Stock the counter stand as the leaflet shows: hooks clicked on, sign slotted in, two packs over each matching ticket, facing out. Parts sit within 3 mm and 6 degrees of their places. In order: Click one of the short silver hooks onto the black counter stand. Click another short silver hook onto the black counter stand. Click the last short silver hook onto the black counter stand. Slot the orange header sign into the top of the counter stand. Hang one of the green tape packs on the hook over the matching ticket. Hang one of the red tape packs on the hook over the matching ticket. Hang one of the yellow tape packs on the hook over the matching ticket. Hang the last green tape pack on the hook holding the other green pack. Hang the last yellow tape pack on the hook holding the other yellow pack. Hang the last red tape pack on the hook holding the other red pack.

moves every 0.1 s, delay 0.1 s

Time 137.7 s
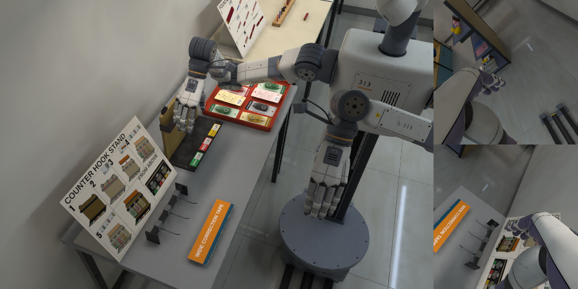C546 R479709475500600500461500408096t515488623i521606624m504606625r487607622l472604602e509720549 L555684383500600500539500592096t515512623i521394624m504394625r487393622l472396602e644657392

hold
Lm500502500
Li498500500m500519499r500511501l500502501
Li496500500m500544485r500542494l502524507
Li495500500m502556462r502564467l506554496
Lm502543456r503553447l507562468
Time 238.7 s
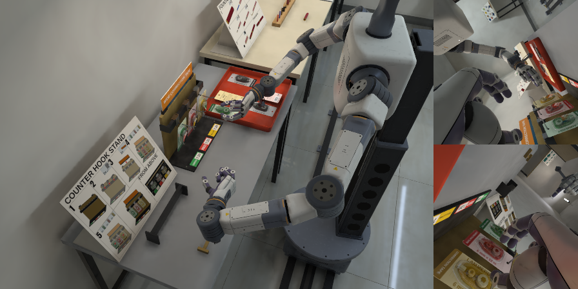C546 R504766553401508489513525404046t515517624i524578625m506578625r490540566l479539559e603731637 L493744444455518587411500454050t515485624i524421625m506420625r490460566l478461560e568707396

R509502525522463503500
R508502528524464505500
R507503530525465507500
R506503530527466508500
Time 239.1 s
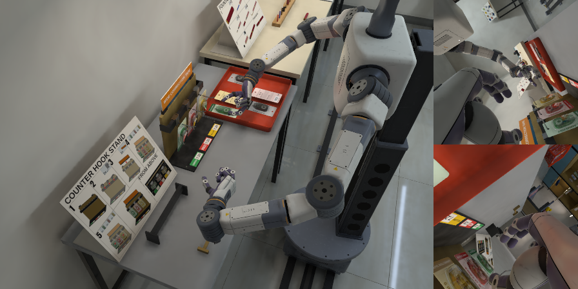C546 R508767561416512447550553432048t515515624i524579625m506578625r490540566l479539560e602721644 L493744444455518587411500454050t515485624i524421625m506420625r490460566l478461560e568707396

R504503530528467508500
R502503529530468509500
R500504528531470509500
R499505526533472509500
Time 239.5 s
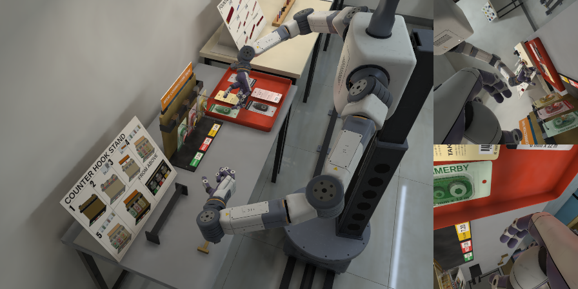C546 R511769572441528424561577482048t515515624i524579625m506578625r490540566l479539560e595712645 L493744444455518587411500454050t515485624i524421625m506420625r490460566l478461560e568707396

R497505523534474509500
R495506520535475509500
R494506516536476508500
R493507512538477506500
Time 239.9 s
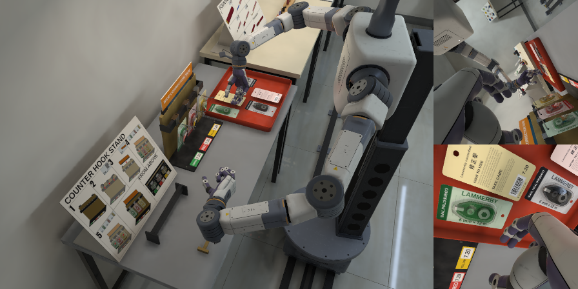C546 R511773580462557427548580537048t515515624i524579625m506578625r490540566l479539560e586705644 L493744444455518587411500454050t515485624i524421625m506420625r490460566l478461560e568707396

R492508509540479505500
R492509505540481504500
R493510502540482503500
R494510499539484501500
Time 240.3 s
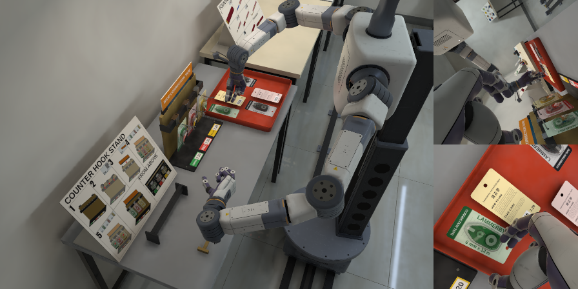C546 R509778583475586455528551582048t515515624i524579625m506578625r490540566l479539560e574701635 L493744444455518587411500454050t515485624i524421625m506420625r490460566l478461560e568707396

R494509498534488500500
R495506498525492500500
R497503499516495500500
hold
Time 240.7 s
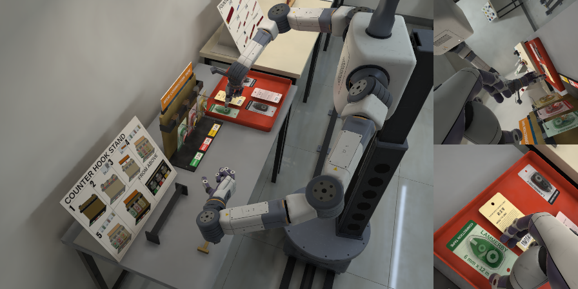C546 R508781584479597485516518597048t515515624i524579625m506578625r490540566l479539560e564700624 L493744444455518587411500454050t515485624i524421625m506420625r490460566l478461560e568707396

hold
hold
hold
R498505499502503499500
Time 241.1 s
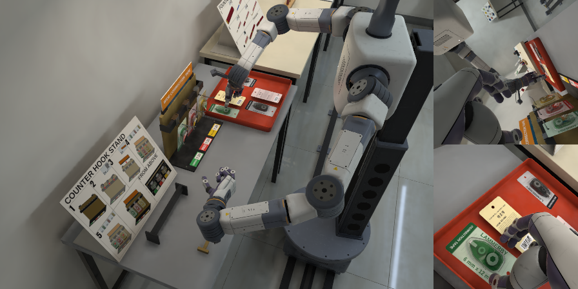C546 R508781584479597487515516597048t515515624i524579625m506578625r490540566l479539560e563700623 L493744444455518587411500454050t515485624i524421625m506420625r490460566l478461560e568707396

R497509499505506498500
R496515499508511497500
R494518499510513496500
R495520499509512496500
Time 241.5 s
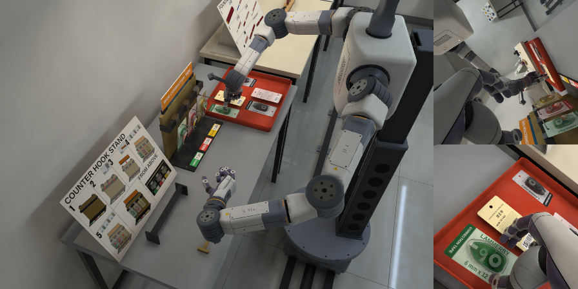C546 R506786584481598498527507596048t515515624i524579625m506578625r490540566l479539560e559704615 L493744444455518587411500454050t515485624i524421625m506420625r490460566l478461560e568707396

R495519500507509498500
R497516501504505499500
R498513501
R499508501
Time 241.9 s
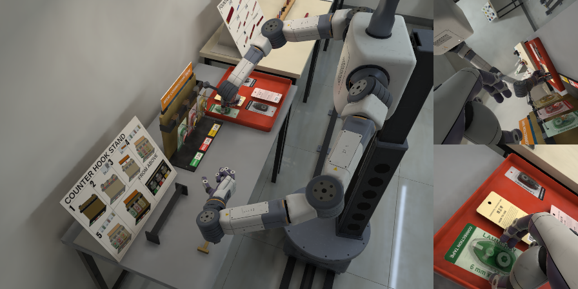C546 R505792585484599506535500594048t515515624i524579625m506578625r490540566l479539560e557709607 L493744444455518587411500454050t515485624i524421625m506420625r490460566l478461560e568707396

hold
hold
Rt500506500i500495500m500495500
R500501500m500495500
Ri500495500m500495500
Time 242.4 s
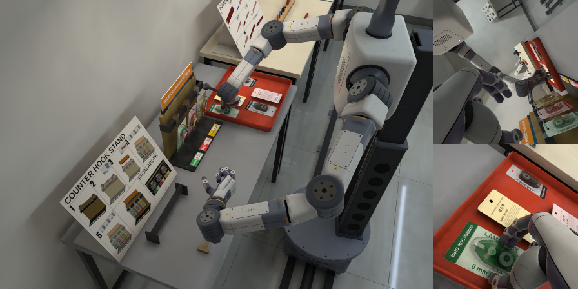C546 R505793585484599506535500594044t515517624i524576625m506576625r490540566l479539560e557709606 L493744444455518587411500454050t515485624i524421625m506420625r490460566l478461560e568707396

Rt500499500i500495500m500498500
Rt501514497i499493498m500493498r500500498l500500499
Rt502530492i499487497m499487496r500500497l500500497
Rt504542485i498482495m499482494l501500497
Rt504540485r500500497
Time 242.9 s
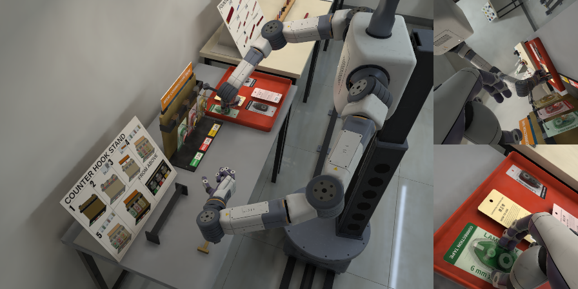C546 R505793585484599506535500594037t515521624i523573625m506573625r490540564l479539557e557709606 L493744444455518587411500454050t515485624i524421625m506420625r490460566l478461560e568707396

Rt504540484i498480494m500480493r500500497l501501497
R500499500t504538486i498480495m500481494
R499496500t503535488i498481495m499482494r500500497
R499489500499499501500t503531490i499484496m499485495r500500497l500500498
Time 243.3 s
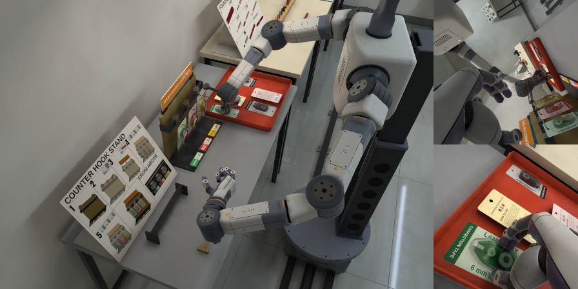C546 R505793585484599506535500594037t515522624i523573625m507573625r490540561l479540555e557709607 L493744444455518587411500454050t515485624i524421625m506420625r490460566l478461560e568707396

R500482501498498501500t502526492i499487497m499487496l500500498
R501478502494493502500t502521495i499489498m500489497r500501497l500500498
R500477503490489503500t502519495i499490498m500491497l500501498
R500481502489488504500t501517496i499491498
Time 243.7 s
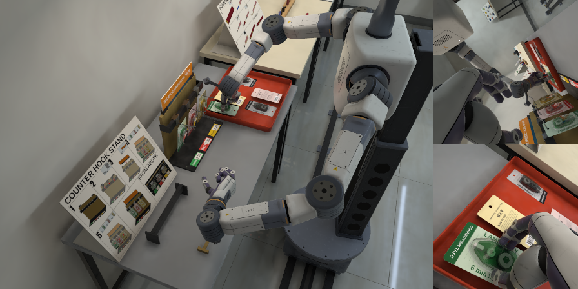C546 R505785585481598498527507596037t515521624i523573625m506573625r490541557l479540552e559704614 L493744444455518587411500454050t515485624i524421625m506420625r490460566l478461560e568707396

R500485502491491504500r499501499
R501492500495494502500t502523495i499489498m499489497l500501499
Rt503529492i499486497m499486496r499502499
R500500499t503532489i499484496m499485495
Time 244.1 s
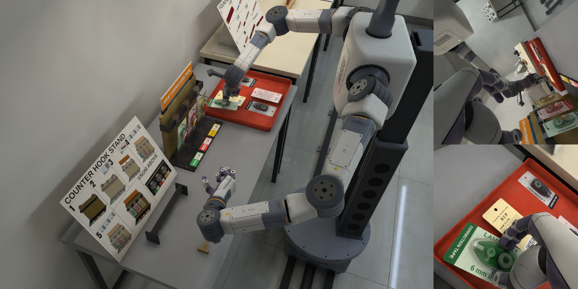C546 R505781585479597488518516597037t515521624i524573625m506573625r490542556l478542551e562701621 L493744444455518587411500454050t515485624i524421625m506420625r490460566l478461560e568707396

Rt503532490i498483496m500484495
Rt503531490i498484496
R500499501498501501500t502530491
R501497501495502504500t502528492i499485497m499486496
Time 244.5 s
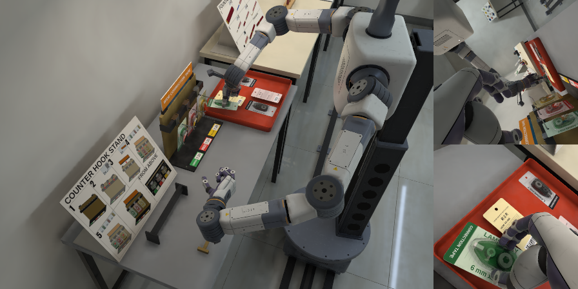C546 R505781585478597487518517597037t515521624i523573625m507573625r490543556l478542551e562701621 L493744444455518587411500454050t515485624i524421625m506420625r490460566l478461560e568707396

R502495502489505507500t502526492i499486497m499487496
R504492502482507511500t502525493i499487497m499488496
R505490503476509513500t502523494i499488498m500488497
R506488503473510514500t502522495i499489498m500489497
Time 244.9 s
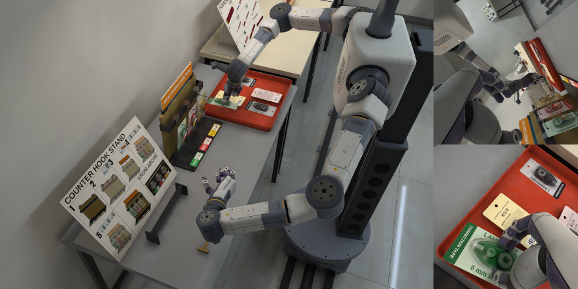C546 R505778584465589470523539589037t515521624i524573625m506573625r490543556l478542551e570701632 L493744444455518587411500454050t515485624i524421625m506420625r490460566l478461560e568707396

R506489502471510513500t502521495
R507489500470510512500t501520495m499489497
R508490499469510510500t501519496i499490498m499490497e541502528
R508491497469510508500
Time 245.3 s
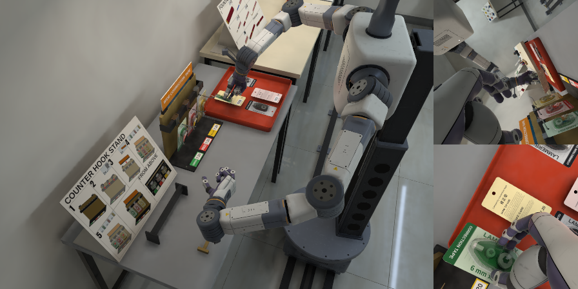C546 R507774584448569449525569568037t515521624i524573626m506573625r490543556l478542551e582702642 L493744444455518587411500454050t515485624i524421625m506420625r490460566l478461560e568707396

R508491495468509506500t502521495i499489498m500489497
R509492492468509504500
R508493490467509502500t502523495
R508493486467510500500
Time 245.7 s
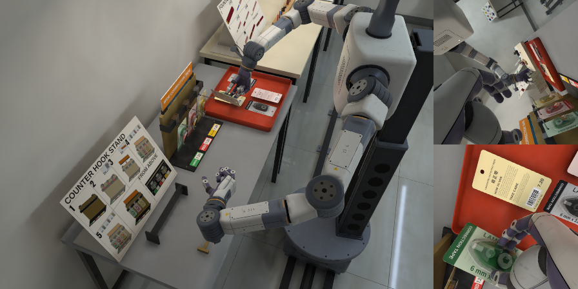C546 R509769581437539433525592530037t515520624i524573626m507573625r490543556l478542551e596703649 L493744444455518587411500454050t515485624i524421625m506420625r490460566l478461560e568707396

R507493483468510498500
R506493479468510497500t502521495
R504494475469511495500
R503495470469512493500t502520495i498490498m499490497
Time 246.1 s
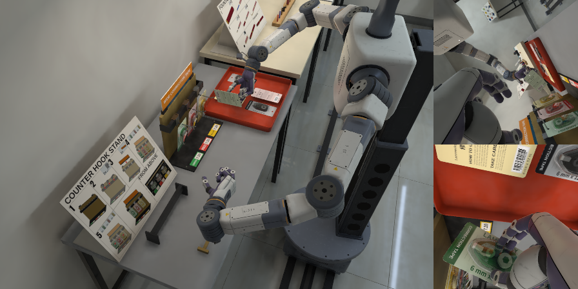C546 R512765573426509433530593480037t515521625i524573626m507573625r490543556l478542551e605709651 L493744444455518587411500454050t515485624i524421625m506420625r490460566l478461560e568707396

R502495465470512492500
R500495460470513491500t502519496
R497494457472514490500t502520495
R494494453473515488500t502521495
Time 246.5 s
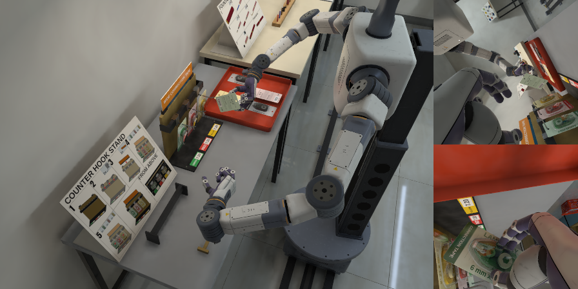C546 R511762559416495447533573441037t516521625i523573626m506573625r490543556l478542551e605720646 L493744444455518587411500454050t515485624i524421625m506420625r490460566l478461560e568707396

R491494449474516487500i499489498
R488495445475518486500m500489497
R484494443476519486500t501521495e449499472
R481493441478521486500e445499463
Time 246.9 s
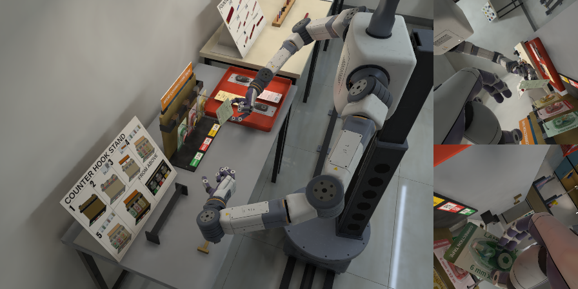C546 R506760539405497470526542413037t516521625i523573626m506573625r490543556l478542551e591723637 L493744444455518587411500454050t515485624i524421625m506420625r490460566l478461560e568707396

R478495442480522485500e449507453
R476496443482523485500e454511445
R473497447484524485500
R471496451485526485500
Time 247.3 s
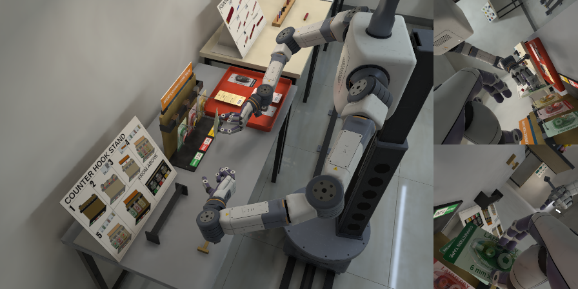C546 R497759519401512499503516401037t516521625i523573626m507573625r490543556l478542551e574727617 L493744444455518587411500454050t515485624i524421625m506420625r490460566l478461560e568707396

R470496458487527486500t501520495i499490498m499490497
R471497467488527487500
R476498478491523489500
R483499488494517492500
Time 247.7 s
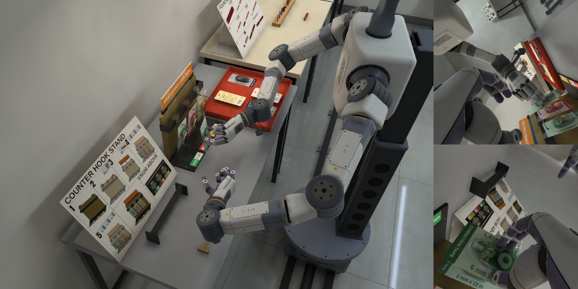C546 R486759506409531528471502404037t516521625i523573626m506573625r490543556l478542551e566733592 L493744444455518587411500454050t515485624i524421625m506420625r490460566l478461560e568707396

R489500496497511495500
R495500499t500521495i499489498
hold
hold
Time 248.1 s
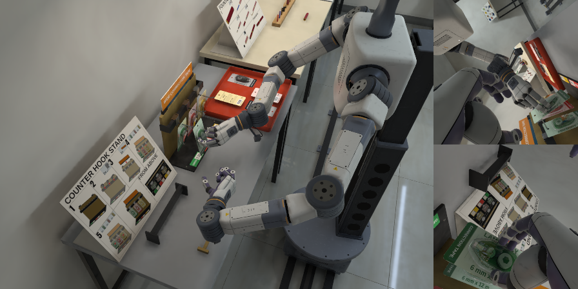C546 R484759505414536536462501408037t515521625i523573626m506573625r490543556l478542551e565733586 L493744444455518587411500454050t515485624i524421625m506420625r490460566l478461560e568707396

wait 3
R499499500
hold
hold
R500500500
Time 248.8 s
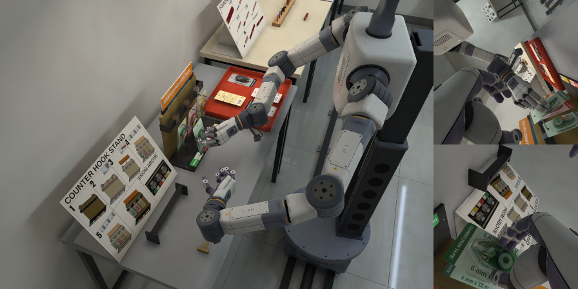C546 R483759505414536536462501408037t515521625i523573626m506573625r490543556l478542551e565733586 L493744444455518587411500454050t515485624i524421625m506420625r490460566l478461560e568707396

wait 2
R499502501
R498503502499500499500
R495505503e497497502
R493505503499499498500e497496502
R491506504e498497501
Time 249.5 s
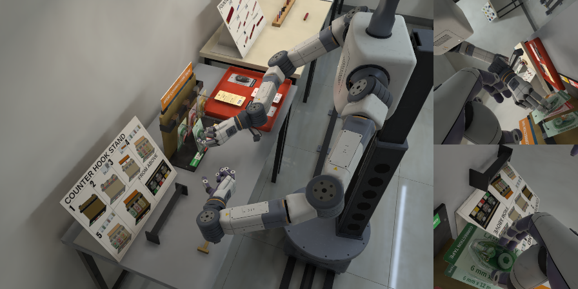C546 R482760506414537536462501408037t515521625i523573626m506573625r490543556l478542551e565732586 L493744444455518587411500454050t515485624i524421625m506420625r490460566l478461560e568707396

R490507504500500500500e500499499
R489508505501500503500
R489507504502500506500
R489506504504500508500
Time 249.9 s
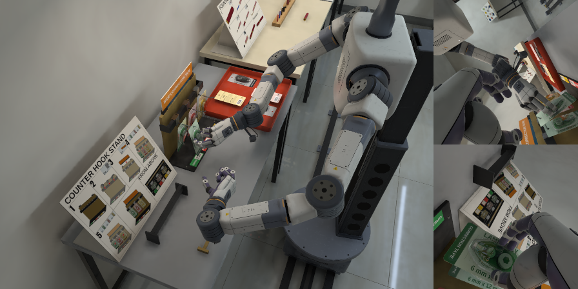C546 R478763507414536536462501407037t515521625i523573626m506573625r490543556l478542551e565732586 L493744444455518587411500454050t515485624i524421625m506420625r490460566l478461560e568707396

R489505504505500510500
R486504506505500513500
R485505507505500514500
R486504506505500513500
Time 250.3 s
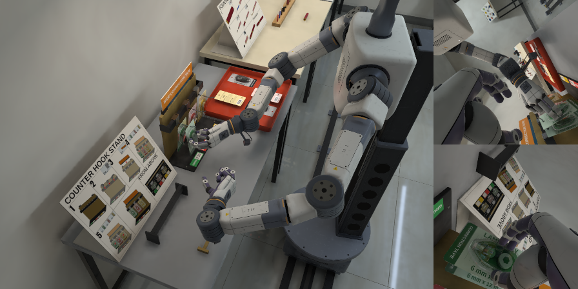C546 R473764509410521538462501408037t515521625i523573626m506573625r490543556l478542551e566734583 L493744444455518587411500454050t515485624i524421625m506420625r490460566l478461560e568707396

R489504504505500511500
R493502503
hold
hold
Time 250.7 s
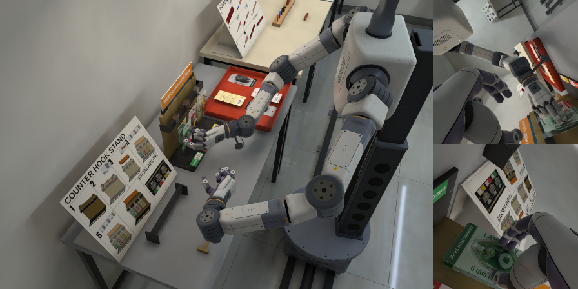C546 R469765511408508538462501408037t514521625i523573626m506573625r490543556l478542551e567735581 L493744444455518587411500454050t515485624i524421625m506420625r490460566l478461560e568707396

R500500500
hold
Rt501510498i500495499m500495498
Rt500501500i500499500m500499500
Rt500498500i500502500m500502500
Rt500496500i500504500m500504500
Rt500494500i500507500m500507500r500499502l500499501
